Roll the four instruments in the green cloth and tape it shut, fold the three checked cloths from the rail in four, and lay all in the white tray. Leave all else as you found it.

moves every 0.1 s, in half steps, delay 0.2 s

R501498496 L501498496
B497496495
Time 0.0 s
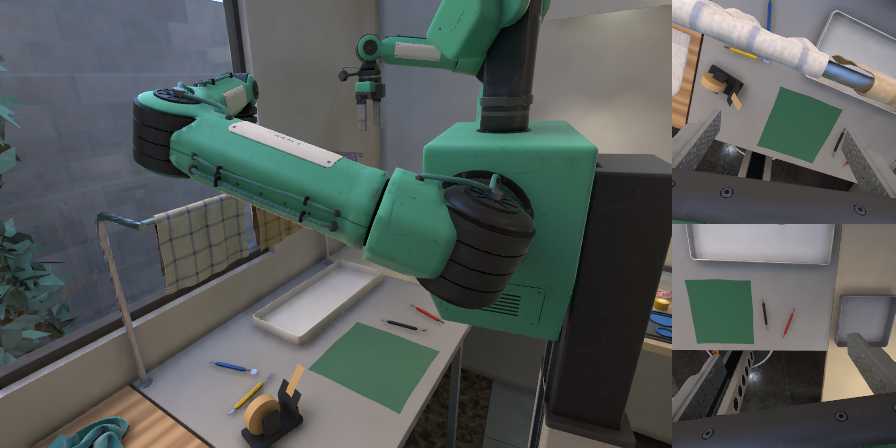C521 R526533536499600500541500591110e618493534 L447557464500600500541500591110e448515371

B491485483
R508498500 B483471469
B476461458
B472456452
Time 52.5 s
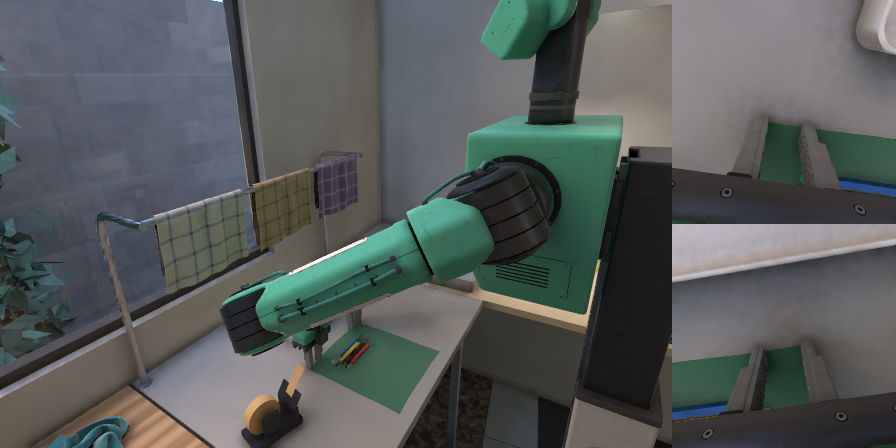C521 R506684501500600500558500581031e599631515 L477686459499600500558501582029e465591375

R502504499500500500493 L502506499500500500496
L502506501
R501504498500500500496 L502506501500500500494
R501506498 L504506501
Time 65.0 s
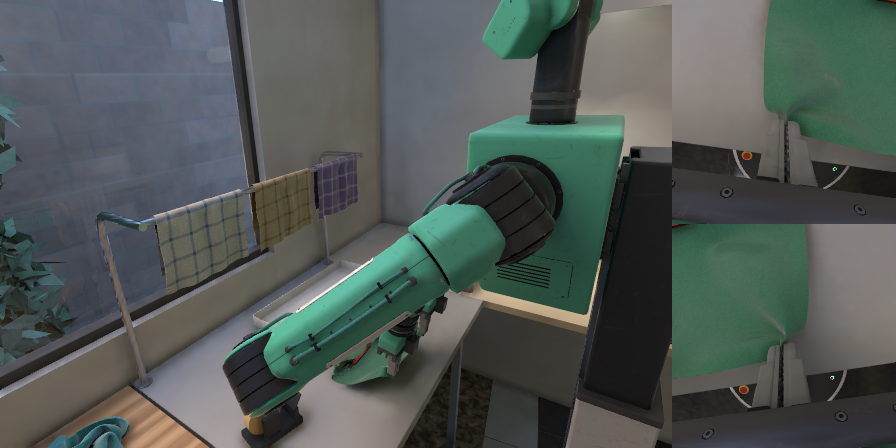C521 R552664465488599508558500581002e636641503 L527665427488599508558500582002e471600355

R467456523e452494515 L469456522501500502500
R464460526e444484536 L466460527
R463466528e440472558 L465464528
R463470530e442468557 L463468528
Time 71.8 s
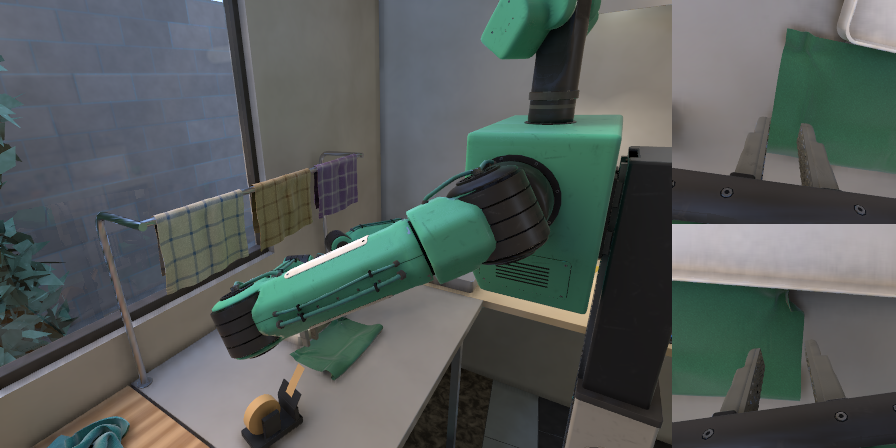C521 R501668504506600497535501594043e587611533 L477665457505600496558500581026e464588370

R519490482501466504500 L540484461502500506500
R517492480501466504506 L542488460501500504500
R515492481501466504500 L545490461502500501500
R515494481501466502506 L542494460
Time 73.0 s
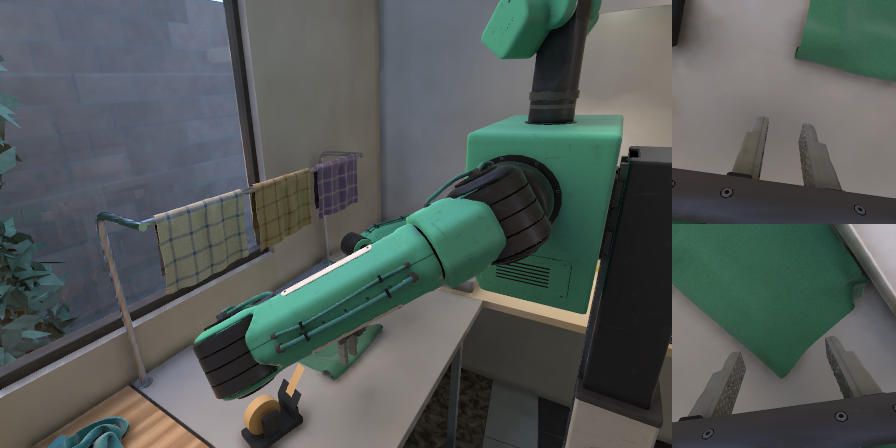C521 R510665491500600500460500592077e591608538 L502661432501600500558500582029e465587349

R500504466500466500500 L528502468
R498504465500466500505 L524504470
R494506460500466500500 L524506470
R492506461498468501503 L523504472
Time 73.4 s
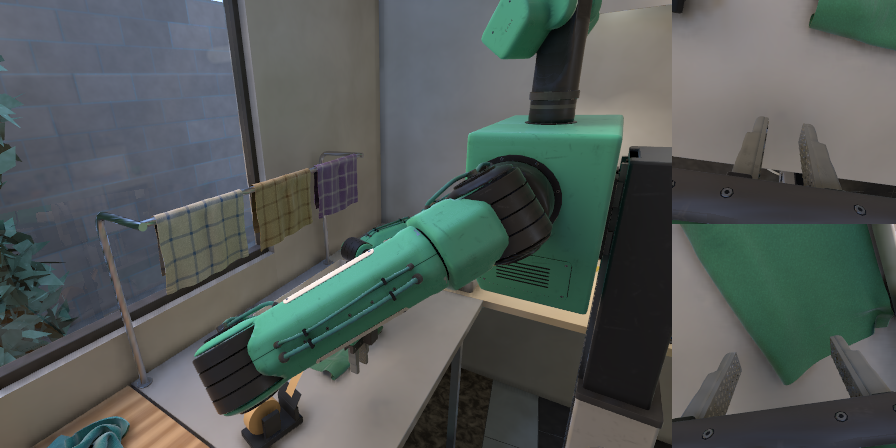C521 R510666484500600500438499578086e588607537 L508662426500600500558500582029e467588344

R493506462498472501500 L520502475
R494504473500478500500 L517502480e502498493
R497502482500484500500 L513502488
R500500492 L506500494
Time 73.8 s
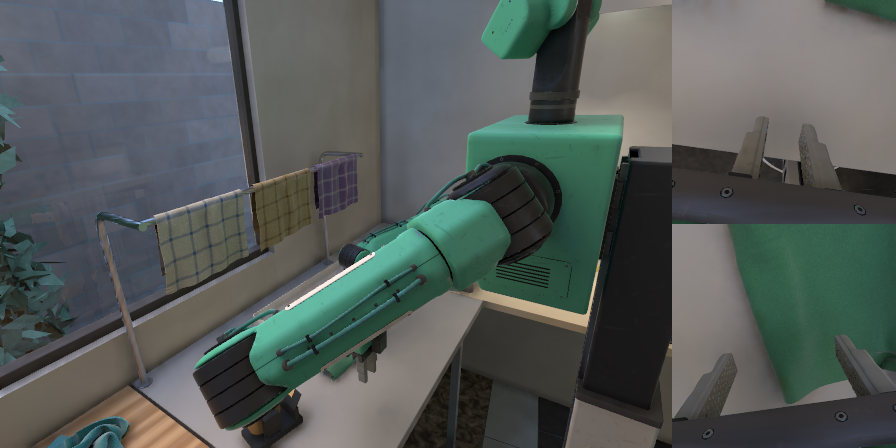C521 R508668476500600500422500562089e582607533 L512663420501600500558500582029e468589340

hold
hold
hold
R501502498
R499506496500498500496
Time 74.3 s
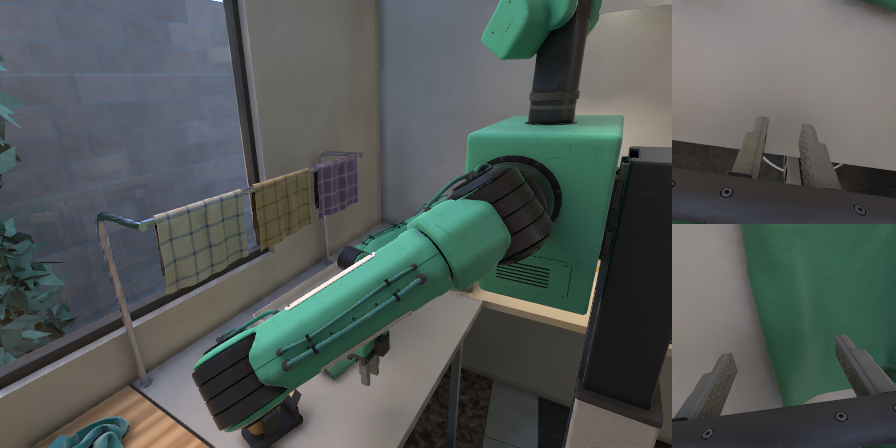C521 R507668474500600500419500558089e580607532 L513663418501600500558500582029e468588339

R496514493
R493520490501500502494
R494528487
R494532487
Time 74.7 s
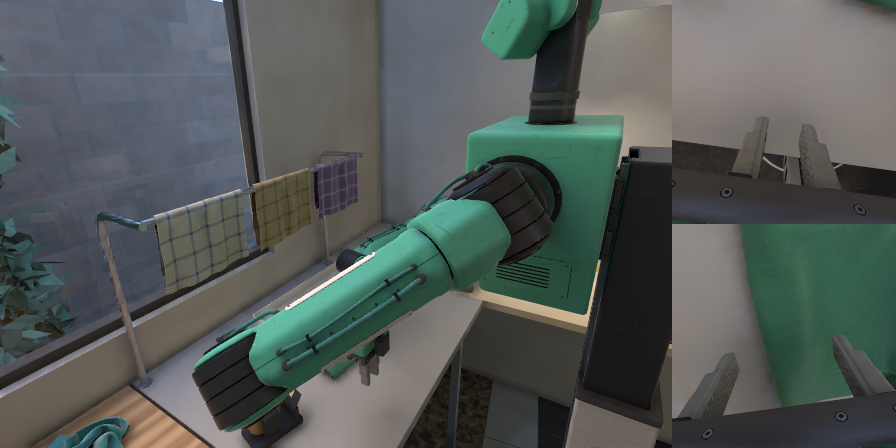C521 R506671473500600500418500558079e580608531 L513663418501600500558500582029e468588339

R495534489
R496534493500500500497
R499532496
R501528498
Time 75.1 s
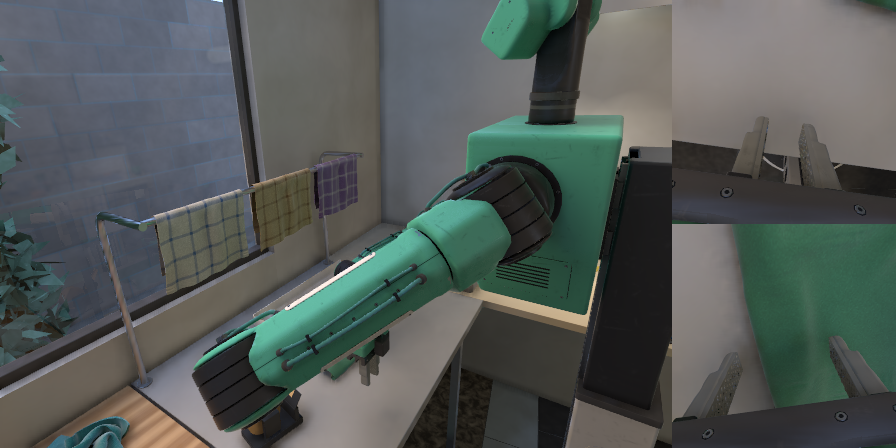C521 R504678470500600500418500558076e578611527 L513663418501600500558500582029e468588339

R501520498
R502512499
hold
R502500501
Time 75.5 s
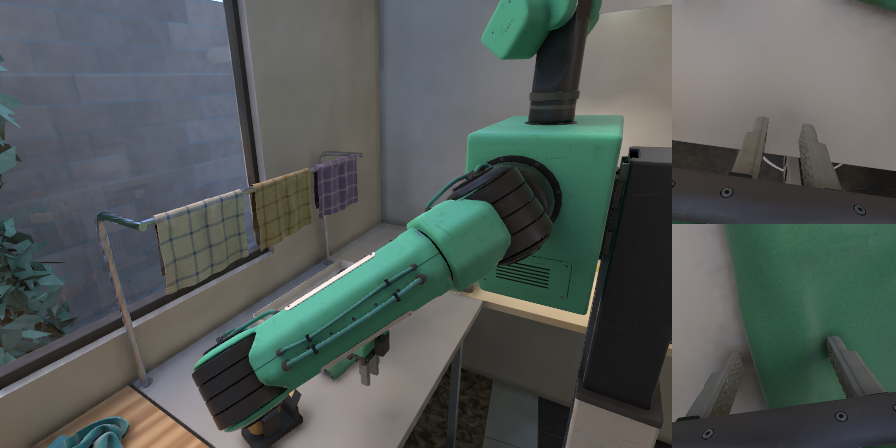C521 R504683470500600500418500558076e578613524 L513663418501600500558500582029e468588339

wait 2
R502498499500500500497
hold
R502498501500500500497
R502498501
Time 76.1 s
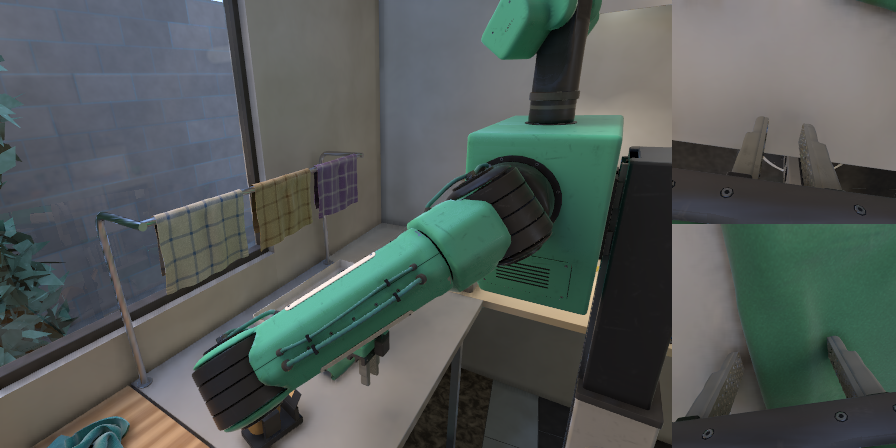C521 R504684470500600500418500558073e578613524 L513663418501600500558500582029e468588339

R502498501500500500497
hold
R502498499500500500497
hold
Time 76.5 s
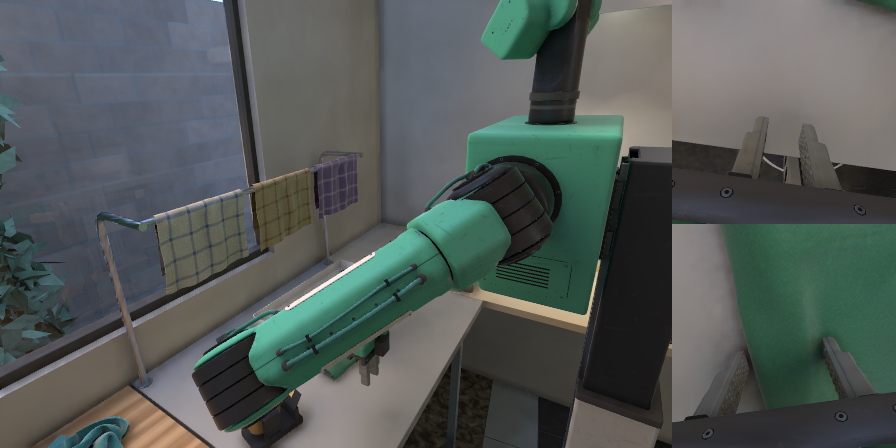C521 R504684470500600500418500558067e578613524 L513663418501600500558500582029e468588339

R502498501501500502497
hold
R504498501500500500497
hold
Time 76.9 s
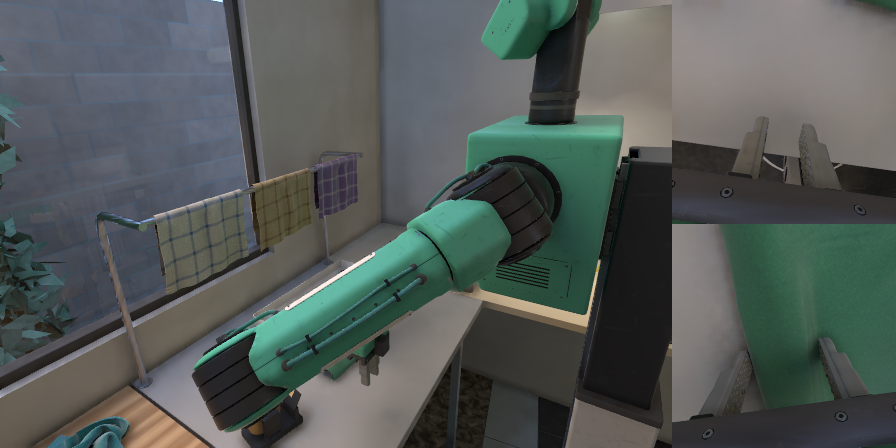C521 R504684470500600500418500558061e578613524 L513663418501600500558500582029e468588339

R502498499500500500497
hold
hold
hold
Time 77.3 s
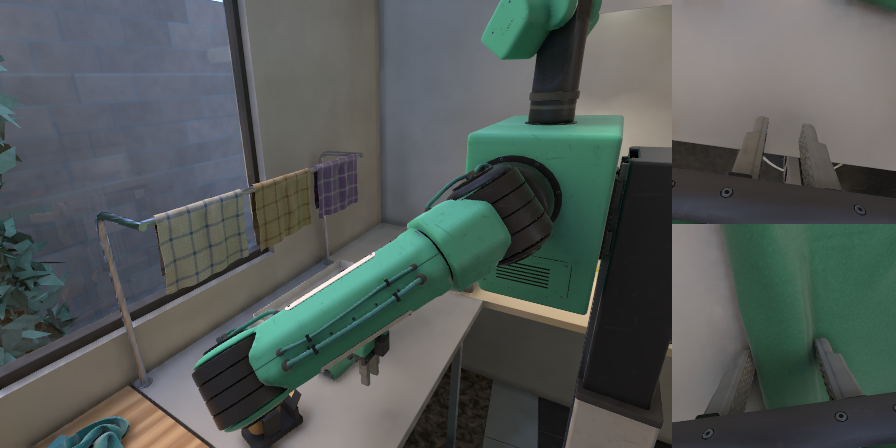C521 R504684470500600500418500558055e578613524 L513663418501600500558500582029e468588339

R502500499500500500497
R502500499500500500496
hold
R502498501500500500497
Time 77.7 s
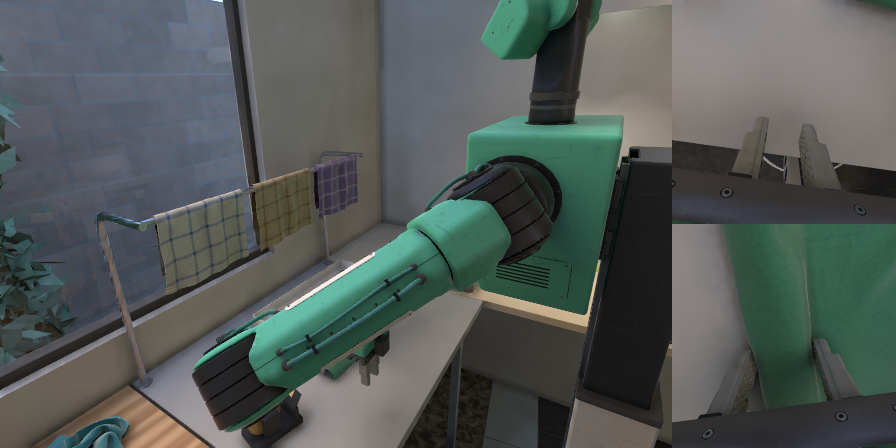C521 R504684470500600500418500558051e578613524 L513663418501600500558500582029e468588339

hold
hold
R502498501500500500497
hold
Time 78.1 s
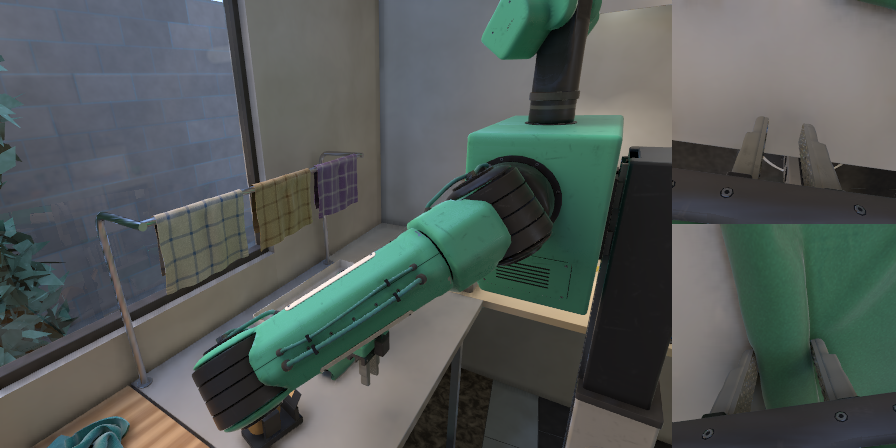C521 R504684470500600500418500558048e578613524 L513663418501600500558500582029e468588339

R502498499500500500497
hold
R502498499499500502497
hold
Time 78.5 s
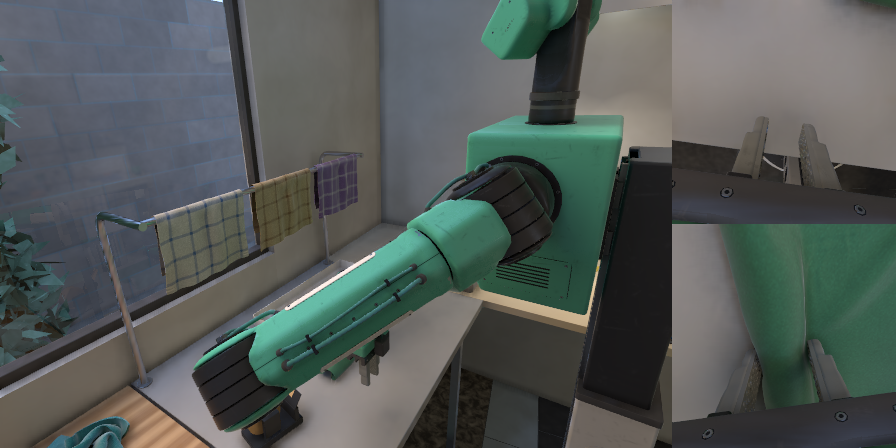C521 R504684470500600500418500558042e578613524 L513663418501600500558500582029e468588339

R502498501500500500497
hold
R502498499500500500497
hold
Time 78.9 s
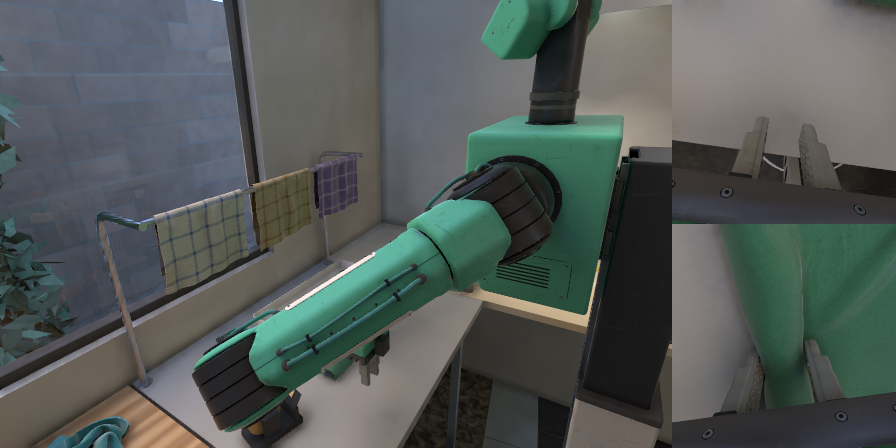C521 R504684470500600500418500558037e578613524 L513663418501600500558500582029e468588339

R504498501500500500497
hold
R502500501500500500497
hold
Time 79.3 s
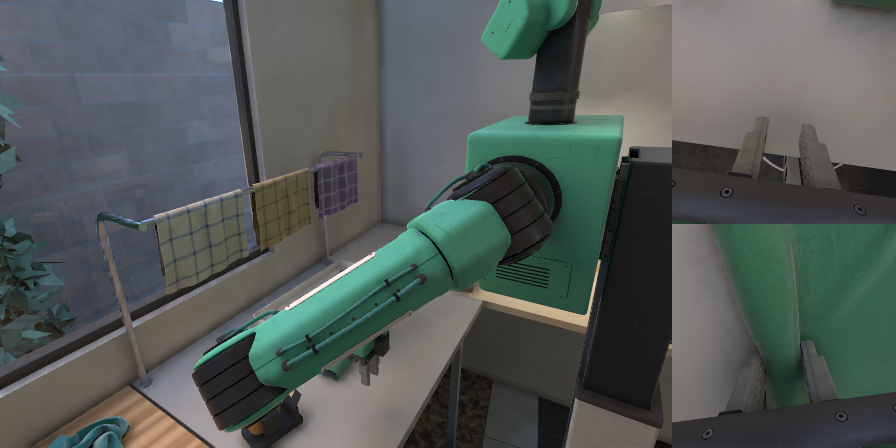C521 R504684470500600500418500558031e578613524 L513663418501600500558500582029e468588339

R502498499500500500497
hold
R502498499500500500497
hold
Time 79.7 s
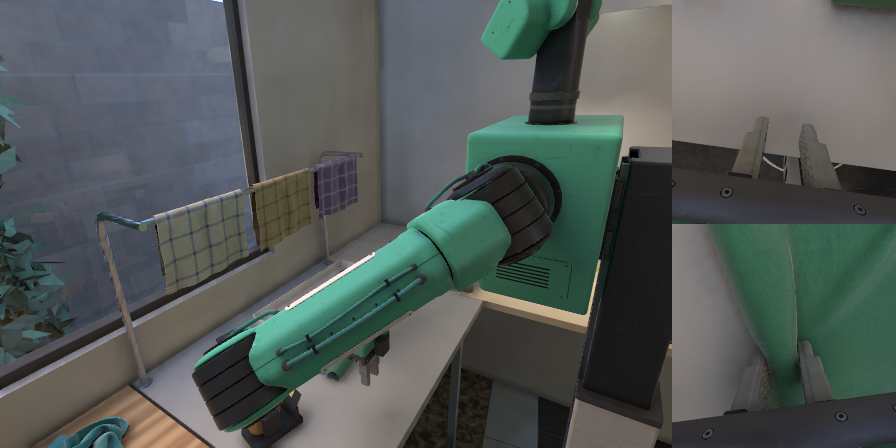C521 R504684470500600500418500558025e578613524 L513663418501600500558500582029e468588339

R502498501500500500497
hold
R502500501500500500497
hold
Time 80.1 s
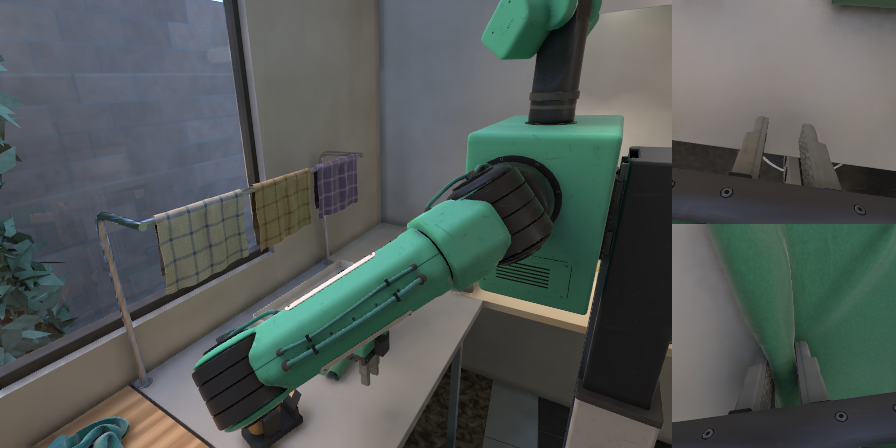C521 R504684470500600500418500558021e578613524 L513663418501600500558500582029e468588339

hold
hold
R504498499
R504492499
R504486501e496490507
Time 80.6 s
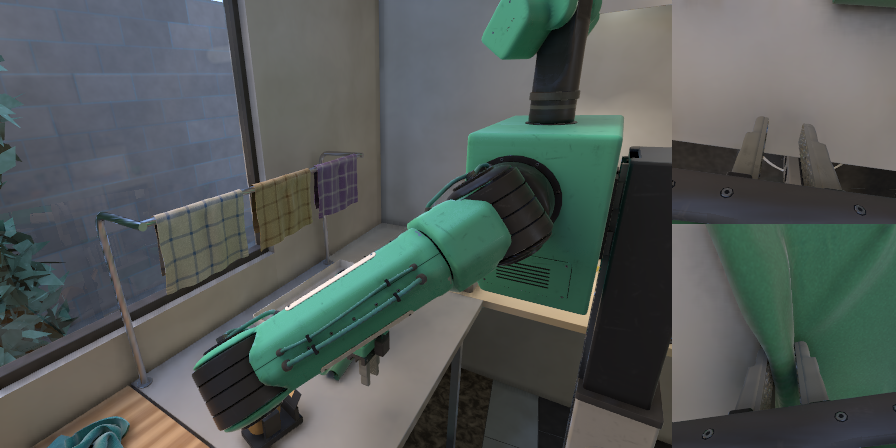C521 R504684470500600500418500558020e578613524 L513663418501600500558500582029e468588339

R504478501
R504468499500500500497
R505460496499500502496
R507456496
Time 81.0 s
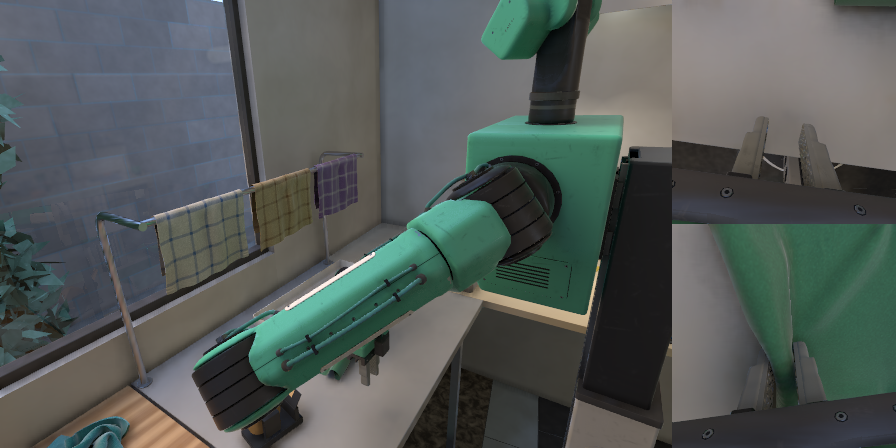C521 R504681470500600500418500558018e578612525 L513663418501600500558500582029e468588339

R511456495501500502497
R516456491502500501500
R521462487503500503497
R514478492
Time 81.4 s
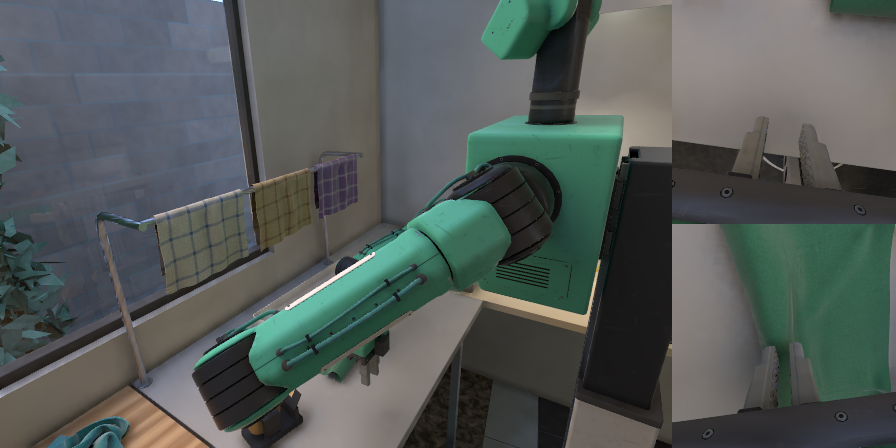C521 R505672469499600500418499558011e578610528 L513663418501600500558500582029e468588339

R505492496500500500497
R502498499
hold
R502500501500502500500 L500496500
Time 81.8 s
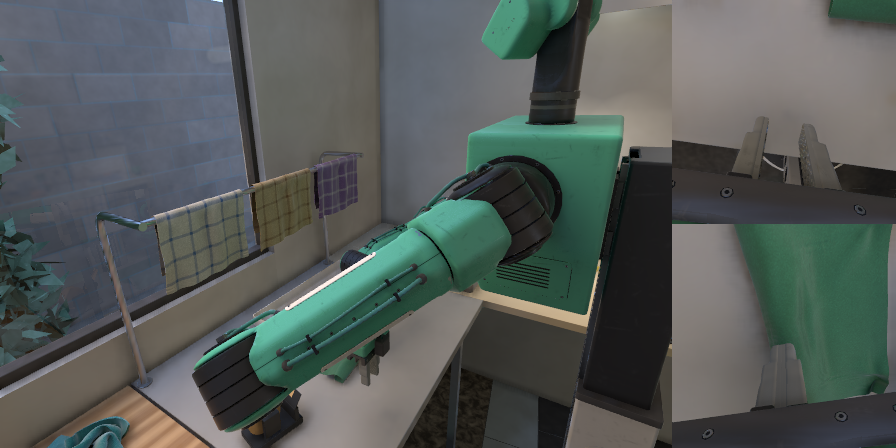C521 R508667467497600501419497558000e578609529 L513663418501600500558500582029e468588339

R502500501500508500507 L500492500
R502498501500514500500 L496488499500502500500
R501500502500522500505 L492484500500502500503
R501500502500528500500 L487478500500502500500
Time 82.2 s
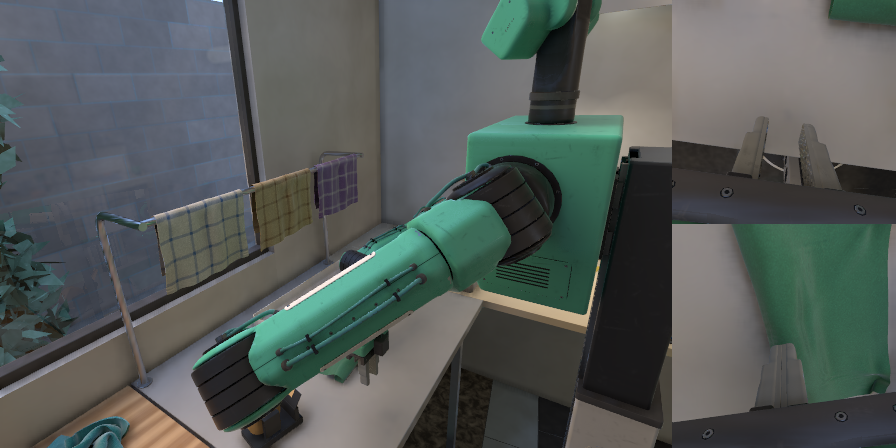C521 R508668467498600501420497560004e578609529 L512663418501600500558500582029e468588339

R501500502500532500505 L487474500500504500500
R499500502498534501500 L485472498501504502500
R499502502498534501505 L485472498501504502500
R501502502500534500500 L485474500
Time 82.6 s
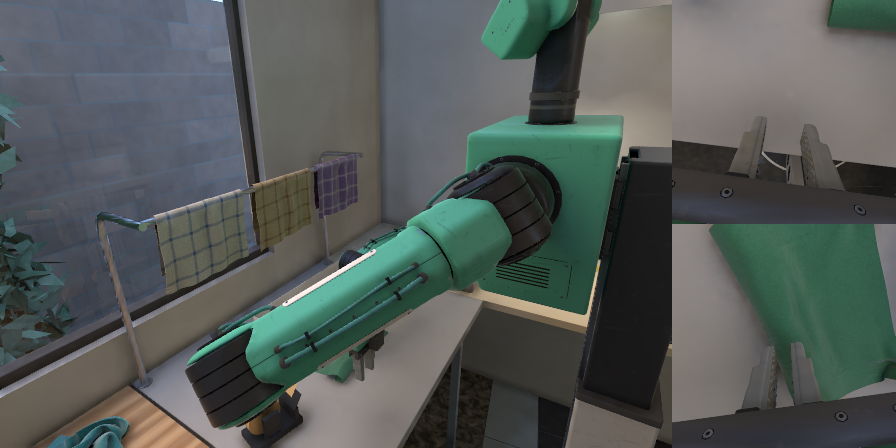C521 R507668467498600502433498574013e579611527 L510658418501600500560499580032e467585337

R501502502500536500505 L485474500500504500500
R499500502500536500500 L485474498
R501502502499534498504 L483472499500504500500
R501502502499534498500 L483474499
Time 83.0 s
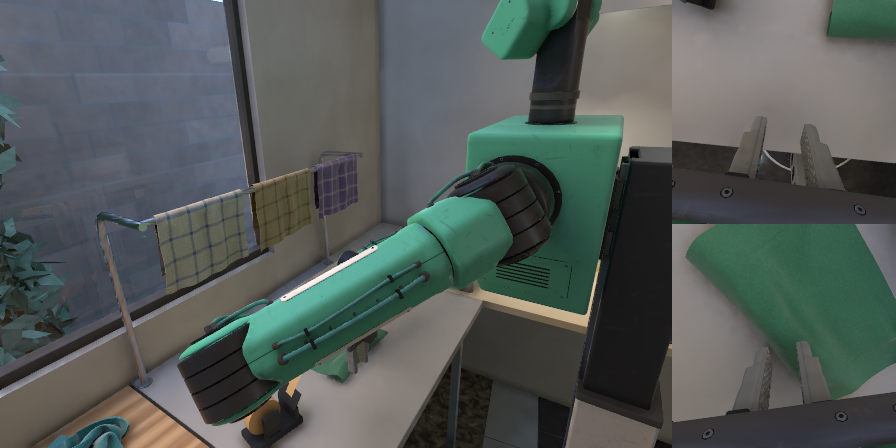C521 R506668468499600501455499589023e581614525 L506653418500600500562500579032e467581335

R501502502500534500504 L483476499498504501500
R500502500500534500500 L479476500498506501500
R498504501500534500500 L477478499500506500500
R498506501500534500500 L474482497501504502500
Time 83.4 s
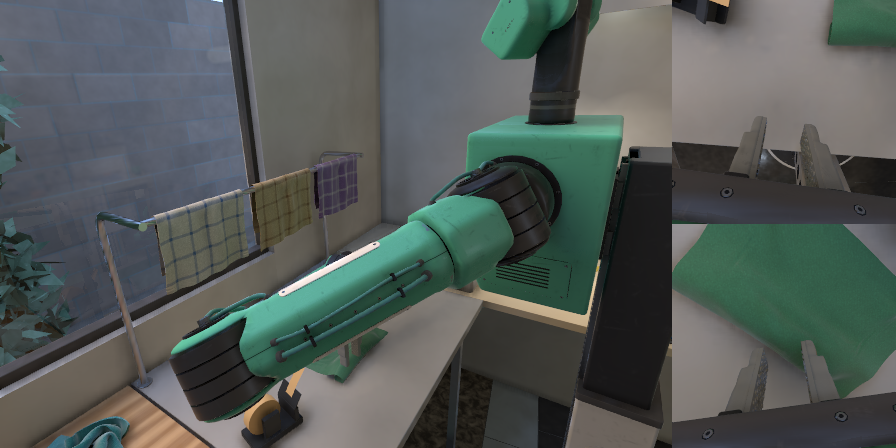C521 R506669468500600501480499598031e582617523 L501648418500600500564500577032e466577333

R501506502500534500505 L472484498501506502503
R501506504501534502500e506508492 L472484498500506500500
R501506502501536502503 L470486499500508500500
R501506502500536500500 L468488497500508500500
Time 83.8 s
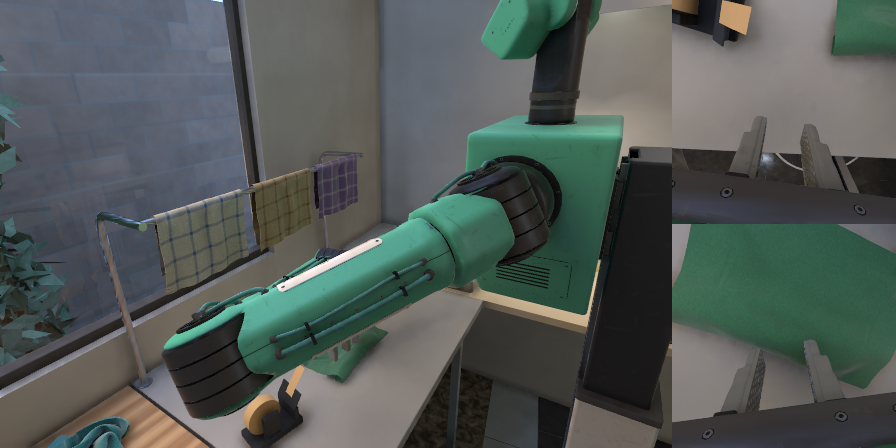C521 R505670468501600500502500600036e583621519 L496644417500600500567500574032e466573330

R500508500500534500500 L465488496500508500500
R500508500501534502500 L466486498500508500500
R500508500501534502504 L466486498501508502500
R501508502500530500500 L470488497501506502500e499482496
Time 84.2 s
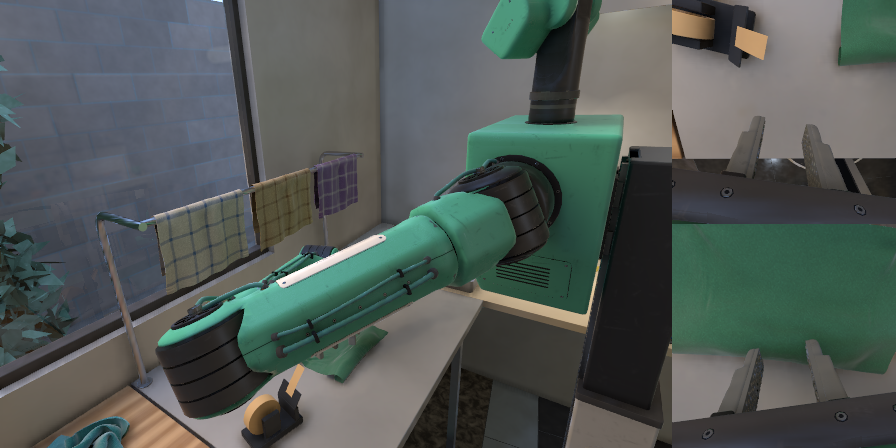C521 R505672469500600500532500595039e585623517 L488641417500600500572500570035e466570327

R501506502500528500500 L474490497500506500500
R502504501500520500500 L481492500
R502502501500512500500 L489494499500502500500
R502500501500506500500
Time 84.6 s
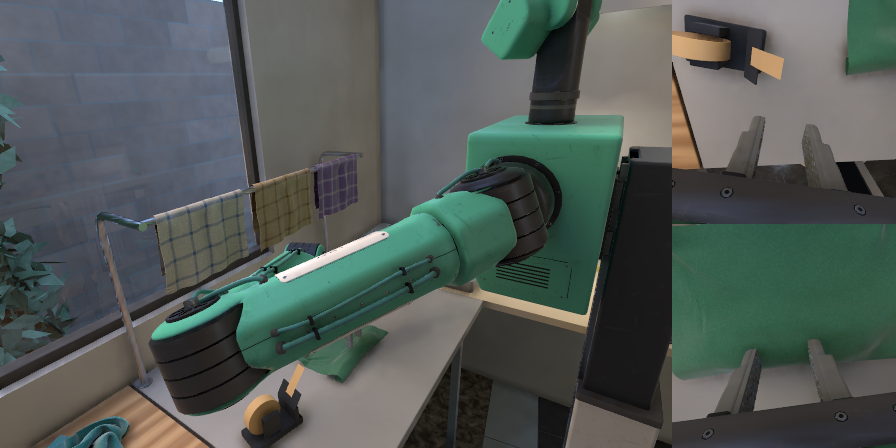C521 R504674469500600500551500586043e586626514 L482639416500600500575500567035e466566325

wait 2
L502498501
R502500499
R502502499
R502504501 L502498499
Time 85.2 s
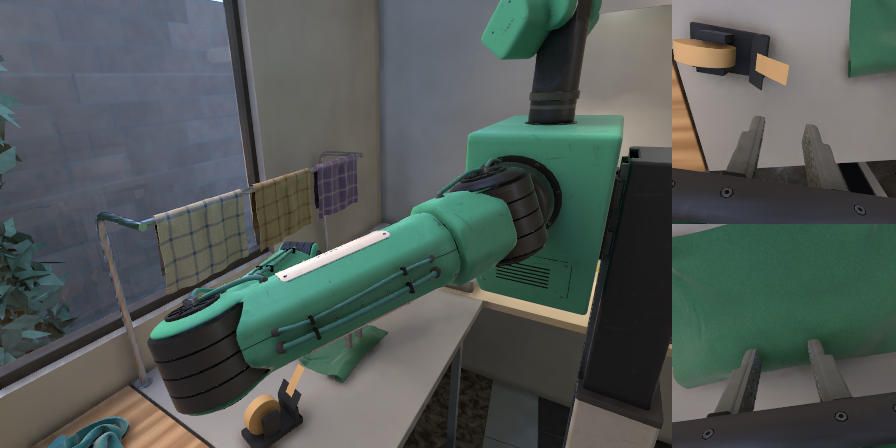C521 R504675469500600500558500582043e587627513 L479639416500600500576500565035e466566325

R502506501
hold
R502504499
R502504499
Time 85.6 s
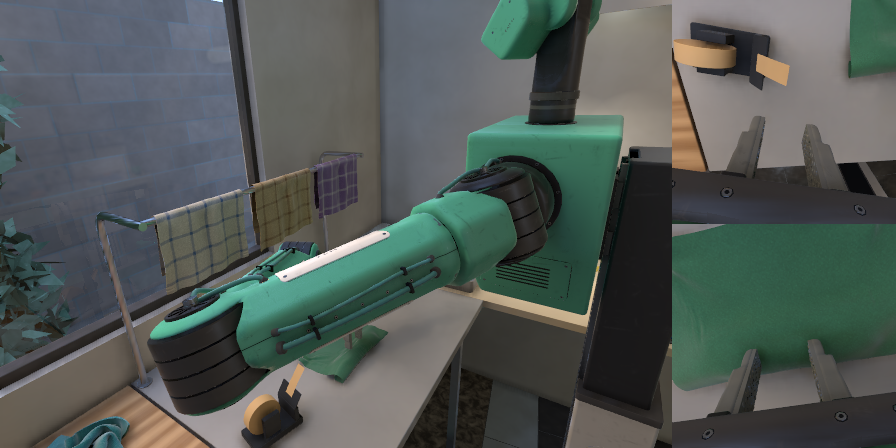C521 R504676469500600500558500582043e587627513 L479639416500600500576500565035e466566325

R504504499
R502504501
R502504501
R502504501
